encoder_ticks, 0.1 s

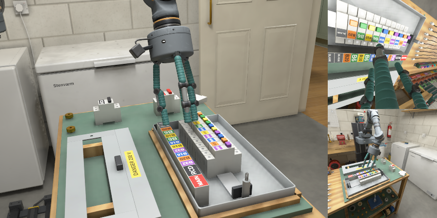R joints -1 8 49 93 -52 49 -48, 629 -170 124, 1 -43 -90, 86 -46 22, 66. Torso joints 873. Base. Camera 436 -789 428, 22 89 -40, 97 -26 -5
2032,2138,2607,3101,1454,2603,1500,66,873,0,0,2048

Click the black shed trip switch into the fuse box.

1984,2132,2566,3199,1440,2580,1594,66,873,0,0,2048
